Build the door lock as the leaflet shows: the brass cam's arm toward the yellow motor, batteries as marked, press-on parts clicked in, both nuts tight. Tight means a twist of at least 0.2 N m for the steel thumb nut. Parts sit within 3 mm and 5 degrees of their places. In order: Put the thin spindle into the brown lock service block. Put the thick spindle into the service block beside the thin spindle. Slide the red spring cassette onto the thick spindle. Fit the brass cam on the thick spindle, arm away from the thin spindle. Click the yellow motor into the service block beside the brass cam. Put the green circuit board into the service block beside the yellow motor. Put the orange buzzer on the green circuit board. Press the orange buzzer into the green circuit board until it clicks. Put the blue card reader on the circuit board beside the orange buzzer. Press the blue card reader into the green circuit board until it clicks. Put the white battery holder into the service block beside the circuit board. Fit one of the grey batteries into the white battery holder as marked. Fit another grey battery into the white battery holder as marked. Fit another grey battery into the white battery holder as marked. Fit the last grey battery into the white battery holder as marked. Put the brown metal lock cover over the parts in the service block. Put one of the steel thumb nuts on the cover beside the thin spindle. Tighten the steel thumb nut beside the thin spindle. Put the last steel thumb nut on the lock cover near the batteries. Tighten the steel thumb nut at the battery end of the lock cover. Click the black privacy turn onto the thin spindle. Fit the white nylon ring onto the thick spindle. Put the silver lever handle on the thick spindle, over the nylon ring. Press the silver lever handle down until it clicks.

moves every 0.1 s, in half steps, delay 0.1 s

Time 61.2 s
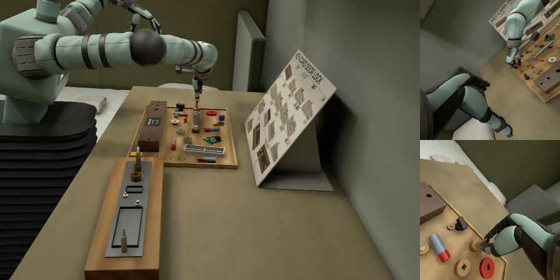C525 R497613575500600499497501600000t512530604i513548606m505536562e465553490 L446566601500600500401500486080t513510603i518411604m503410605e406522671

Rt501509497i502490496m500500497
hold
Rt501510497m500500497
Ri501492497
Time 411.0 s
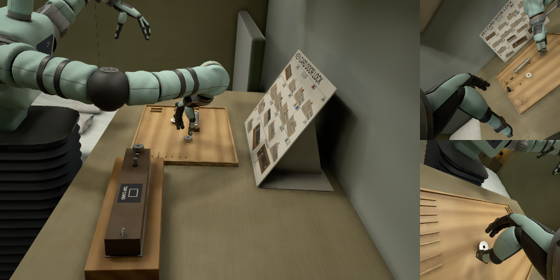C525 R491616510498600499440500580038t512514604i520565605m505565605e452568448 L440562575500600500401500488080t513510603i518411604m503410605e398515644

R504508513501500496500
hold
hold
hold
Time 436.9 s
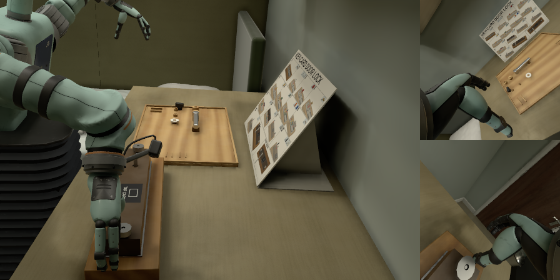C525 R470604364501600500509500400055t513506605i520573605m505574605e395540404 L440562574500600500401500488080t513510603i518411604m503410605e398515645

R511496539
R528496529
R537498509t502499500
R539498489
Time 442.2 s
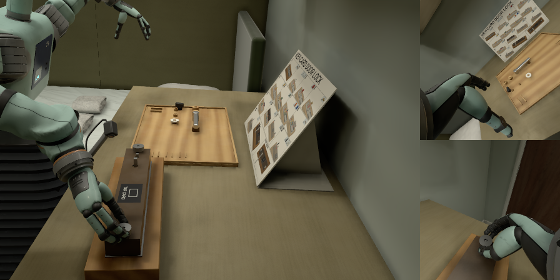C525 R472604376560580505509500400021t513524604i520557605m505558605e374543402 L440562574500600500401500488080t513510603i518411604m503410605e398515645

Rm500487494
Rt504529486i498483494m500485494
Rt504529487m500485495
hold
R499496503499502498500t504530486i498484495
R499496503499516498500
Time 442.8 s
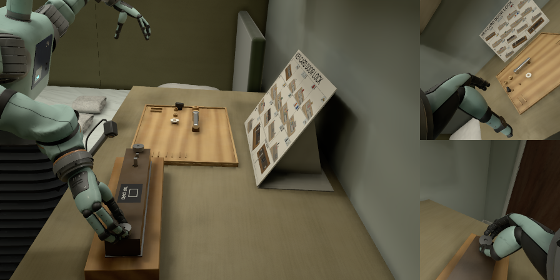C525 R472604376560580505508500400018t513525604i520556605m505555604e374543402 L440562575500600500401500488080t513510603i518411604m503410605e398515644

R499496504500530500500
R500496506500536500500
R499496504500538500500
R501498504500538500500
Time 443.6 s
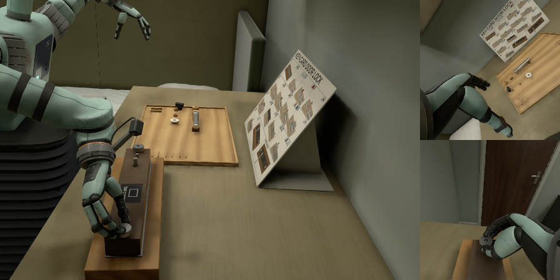C525 R472604377555579474459499409015t509526603i520552604m506557606e391541403 L440562575500600500401500488080t513510603i518411604m503410605e398515644

R501500502502534499500
R500500500501522502500
hold
R497500499t510528486i497489496
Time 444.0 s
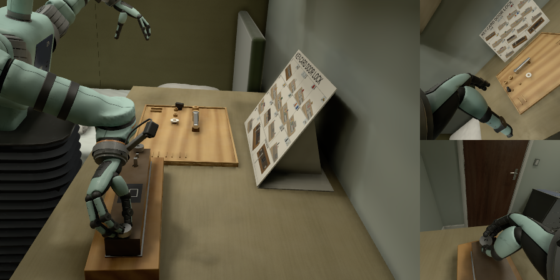C525 R473604377549580464441499419015t509527603i521552604m506557606e398541404 L440562575500600500401500488080t513510603i518411604m503410605e398515644

hold
R497500499502500499500
Rt511528486
hold
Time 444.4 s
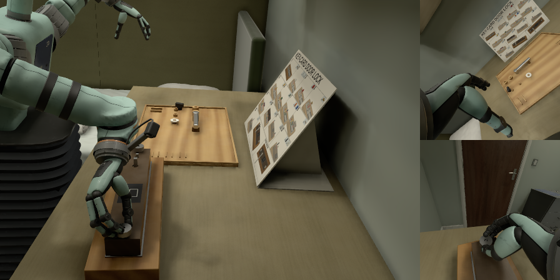C525 R473604377549579464441499419015t509527603i520552604m506557606e398541404 L440562575500600500401500488080t513510603i518411604m503410605e398515644

hold
R497500499502510499500
R500500500502520499500t512529486m498482491
R500500500500522500500
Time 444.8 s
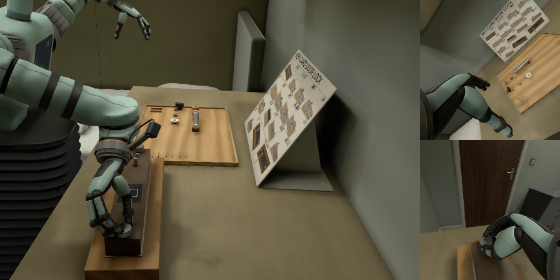C525 R473604377546579461436500423015t510527603i520552604m505557606e400541405 L440562575500600500401500488080t513510603i518411604m503410605e398515644

R500500500500522500500
R498502501502514499500
hold
hold
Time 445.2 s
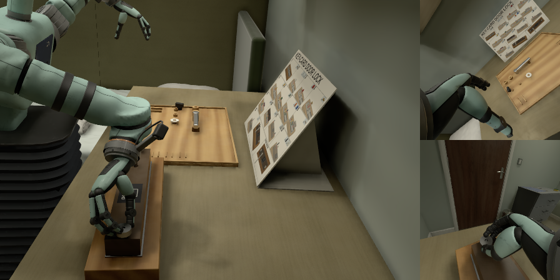C525 R473603377543579456429499429016t509527603i520552604m504557606e404541406 L440562575500600500401500488080t513510603i518411604m503410605e398515644

hold
hold
Rt514529486
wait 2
R497502499504510499500
R498502501504520499500
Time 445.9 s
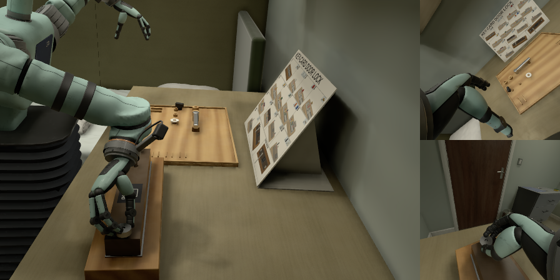C525 R473603377542579456429499430016t510527603i520552604m504557606e405541406 L440562575500600500401500488080t513510603i518411604m503410605e398515644

R498502501502522499500
R498502501502520499500e530496513
hold
R497502499502506499500
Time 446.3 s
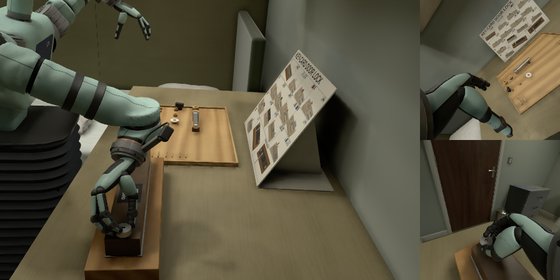C525 R473603377536579451420499440015t510527603i520552604m504557605e409541408 L440562575500600500401500488080t513510603i518411604m503410605e398515644

hold
Rt515529485i497488495
hold
hold
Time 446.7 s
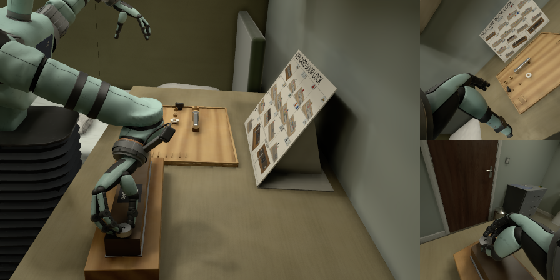C525 R473603377536579450420499441015t510527603i520552604m503557605e410541408 L440562575500600500401500488080t513510603i518411604m503410605e398515645

hold
R498500501t509516495i499494498m501491497
R498498501t499500500i501500500m500499500
R498496501t500499500i500501500m500501500
R498494501t500498500i499502500m499502500
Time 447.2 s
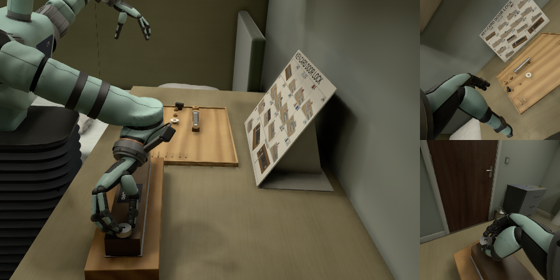C525 R473603377535579450419499441017t509526603i521552604m504558605e410541408 L440562575500600500401500488080t513510603i518411604m503410605e398515644

R498478501t501498500i499503500m499502500
R498462501t501498500i500504500m500502500
R498460501t502492501i500508501m501506500
R497468503t502492501m502505500
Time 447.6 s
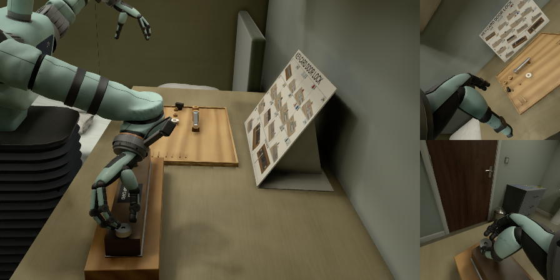C525 R473599377535579451419500441023t509523603i520556604m503560606e408540408 L440562574500600500401500488080t513510603i518411604m503410605e398515644

R499480503500500500500t502494501m502502500
R499490503t502497500i500502500
hold
Rt501499500i500501500
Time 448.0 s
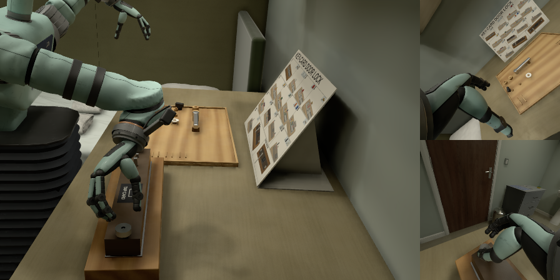C525 R473595377535580451419500441034t512516604i520562605m505564606e407539408 L440562575500600500401500488080t513510603i518411604m503410605e398515644

hold
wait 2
R500496506502500499500
R514496529506500498500
R539492573513502496500
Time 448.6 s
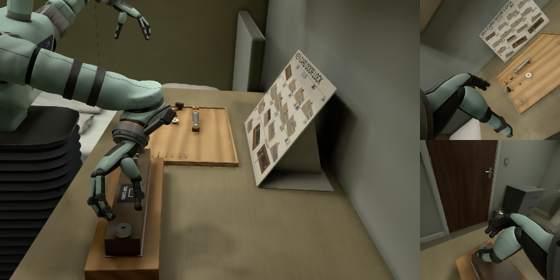C525 R474596378535580452419501441035t512515604i520563605m505564606e409539408 L440562575500600500401500488080t513510603i518411604m503410605e398515645

R560488625522504495500
R569484677531504498500e591480558
R564476725539504502500e600470581
R542466760541504510500e605472600
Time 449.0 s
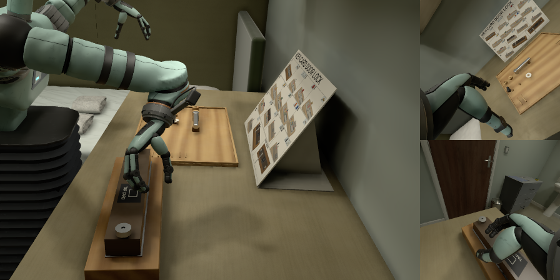C525 R487594410536587466417513445035t512515604i520563605m505564606e426534420 L441562575500600500401500488080t513510603i518411604m503410605e398515645

R511458781540502520500e593470615
R474454778537500528500e582470629
R444452757530498532500e563474627
R425452719521496533500e545480618
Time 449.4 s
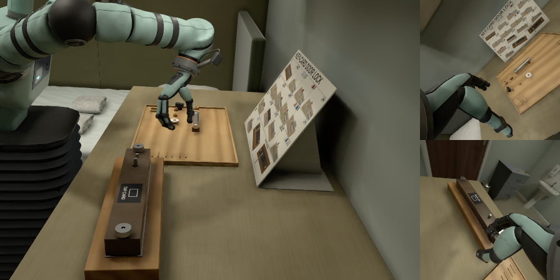C525 R487586471521597491414513450035t512515604i520563605m505564606e444528446 L440562575500600500401500488080t513510603i518411604m503410605e398515644

R420458667514496531500e530488597
R435468614510498524500e517492570
R461482561505498515500
R484492520
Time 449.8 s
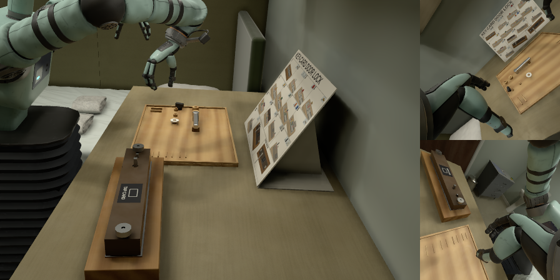C525 R472578504502600499414501449035t512515604i520563605m505564606e447525462 L440562575500600500401500488080t513510603i518411604m503410605e398515644

R494498502503500501500
hold
hold
hold
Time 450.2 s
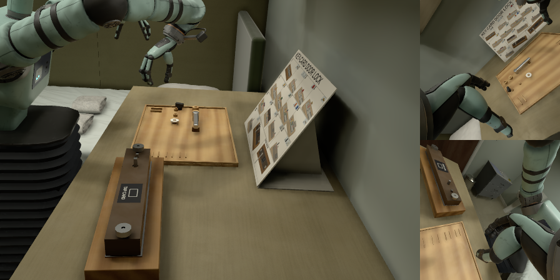C525 R471578505500600500414500448035t512515604i520563605m505564606e448525462 L440562575500600500401500488080t513510603i518411604m503410605e398515644

hold
R497498497
R496498495
hold
hold
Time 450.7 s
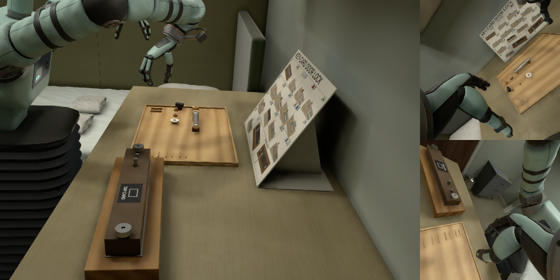C525 R471578505500600500414500448035t512515604i520563605m505564606e448525462 L440562575500600500401500488080t513510603i518411604m503410605e398515644

R499498503500502500500m500499500
R500498519500512500500t500505500i500495500m500494500
R503500541500526500500e512510536
R507510565500546500500i500495500
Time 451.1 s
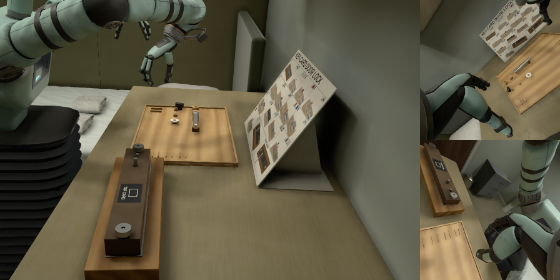C525 R471578508500600500411500454030t513517604i520560605m505560606e449526465 L440562575500600500401500488080t513510603i518411604m503410605e398515644

R509520585497566499500t500501500i500499500
R509534592495584497500t501505499i500498500m500497499
R509546592495596497500t500499500i501500500m500499500
R509550590495600497500t500504499i500497499m500497499
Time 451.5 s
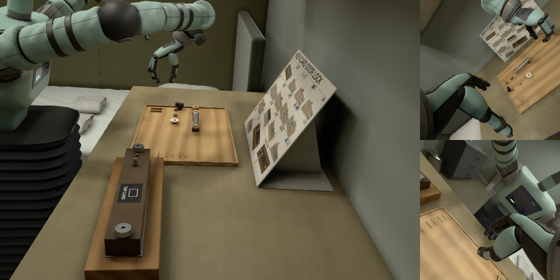C525 R474584526500600496400501506023t513522604i520557605m505557605e455542472 L440562575500600500401500488080t513510603i518411604m503410605e398515644

R509548590496600495500t500500501i500500501m500501500
R509548592496602493500t500503500i500499500m500499500e510574505
R509548592495602491500t500499500i500501500m500502500e508566510
R511548591495600491500t500499500m500501500
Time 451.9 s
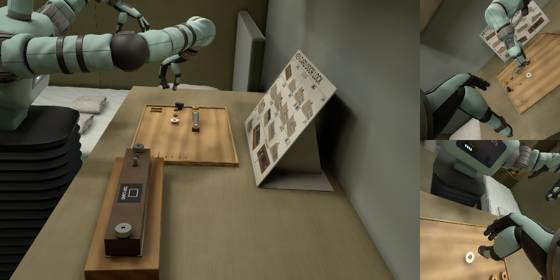C525 R476596546499600490432506573021t513523604i520556605m505556605e457557474 L440562575500600500401500488080t513510603i518411604m503410605e398515644

R511546591496598489500
R509546590496594489500
R507544586496586489500
R509538577499566492500
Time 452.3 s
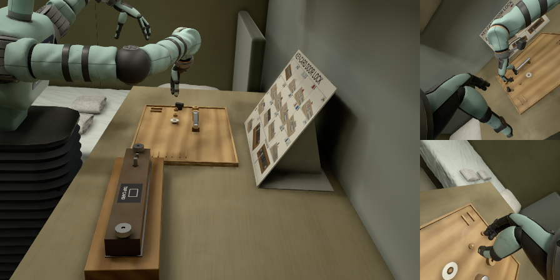C525 R479607566497599486498514599023t513522604i520557605m505557605e457562483 L440562575500600500401500488080t513510603i518411604m503410605e398515644

R507532567503548495500
R505522547501530496500
R502512527501518496500
R500504513
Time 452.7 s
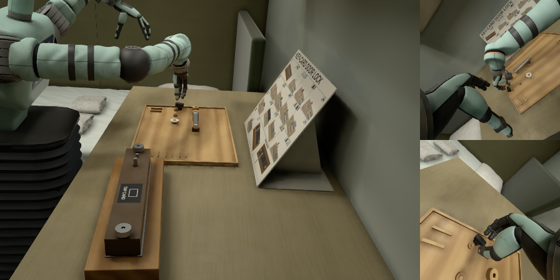C525 R481614579495599486530515594023t513522604i520557605m505557605e455564494 L440562575500600500401500488080t513510603i518411604m503410605e398515644

R499498503502502499500
hold
R499498496
hold
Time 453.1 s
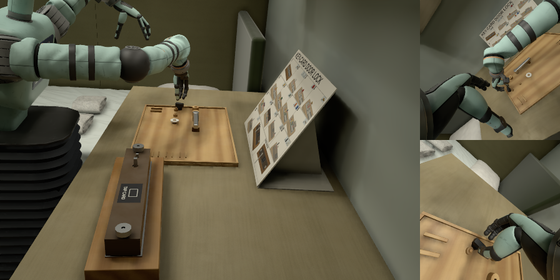C525 R481614581495599487532514594023t513522604i520557605m505557605e455565494 L440562575500600500401500488080t513510603i518411604m503410605e398515644

hold
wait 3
R497506497
R496514495497500499500
R498518494
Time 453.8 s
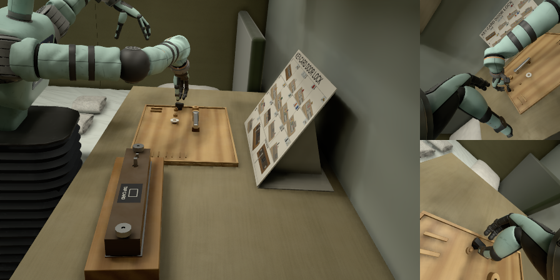C525 R481616580495599487532514594023t513522604i520557605m505557605e455566494 L440562575500600500401500488080t513510603i518411604m503410605e398515644

R499518496
R497514499
R497508499
hold
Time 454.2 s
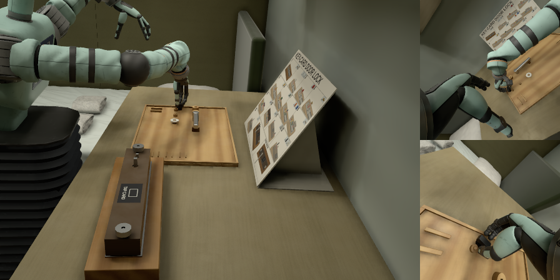C525 R481620580496599486532515593023t513522604i520557605m505557605e454568494 L440562575500600500401500488080t513510603i518411604m503410605e398515644

R497500497
R497498497
hold
hold
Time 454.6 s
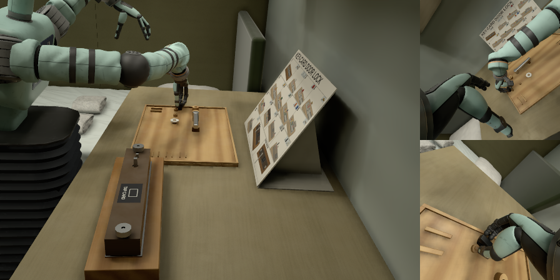C525 R481620580496599486532515593023t513522604i520557605m505557605e454568494 L440562575500600500401500488080t513510603i518411604m503410605e398515644

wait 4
R499496496
hold
hold
hold
Rt500504500i500496500m500496500
hold
Rt500504500i500496500m500496500
Rt500504500i500496500m500496500
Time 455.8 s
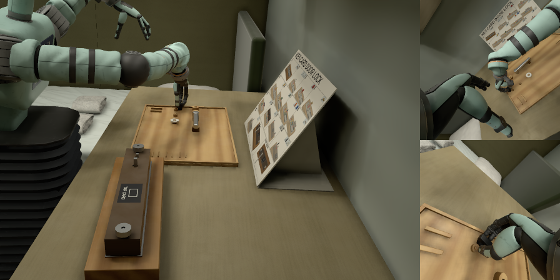C525 R481620580496599486532515593016t513525604i520554605m505554605e455568494 L440562575500600500401500488080t513510603i518411604m503410605e398515644

Ri500496500m500496500
Rt500503500i500495500m500495500
Rt500499500i500495500m500495500
Rt500504499i499498499m500498499
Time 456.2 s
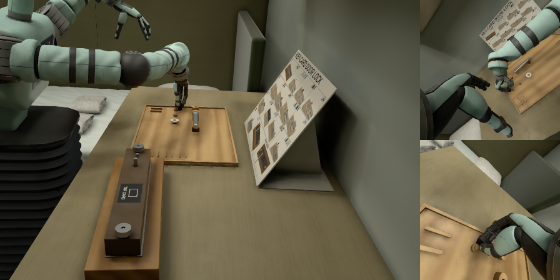C525 R481620580496599486532515593010t513527605i520550606m505550605e455568494 L440562575500600500401500488080t513510603i518411604m503410605e398515644

Rt501516494i498494497m500494496
Rt503526489i498489495m499490494
Rt503528487i498487495m499488494
Rt503526488m499488494
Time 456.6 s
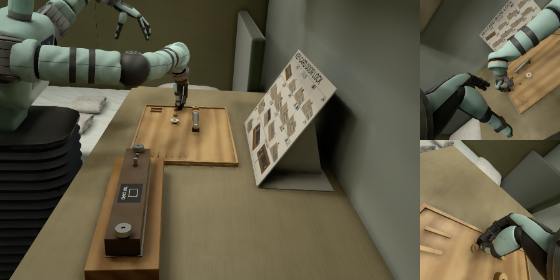C525 R481620580496599486532515593007t513530604i520549605m505549605e455568494 L440562575500600500401500488080t513510603i518411604m503410605e398515644

Ri497486494
hold
hold
Rt504525488
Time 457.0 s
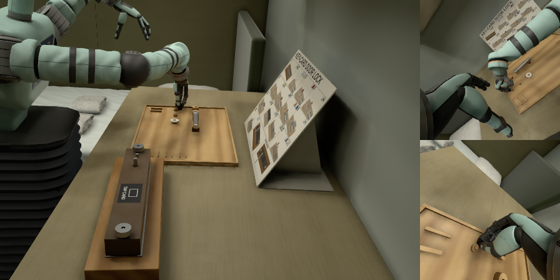C525 R481620580496599486532515594006t513530604i520549605m504549605e455568494 L440562575500600500401500488080t513510603i518411604m503410605e398515644

hold
hold
hold
Rt504525488
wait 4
R497482499
R497468499
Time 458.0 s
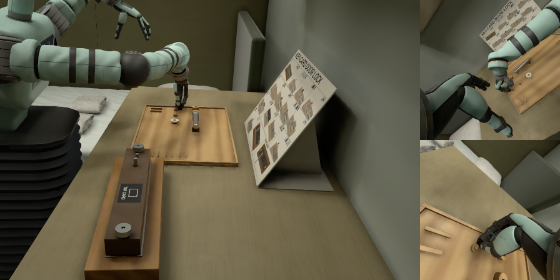C525 R481619580496599486532515593006t513530604i520549605m504549605e455567494 L440562575500600500401500488080t513510603i518411604m503410605e398515644

R497464497
R497468497
R499480496
hold
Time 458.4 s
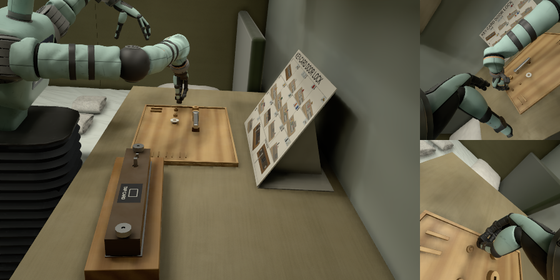C525 R481613580496599486532515593006t513530604i520549605m504548605e455564494 L440562575500600500401500488080t513510603i518411604m503410605e398515644

R499496498
hold
hold
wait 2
R499478496500498500500
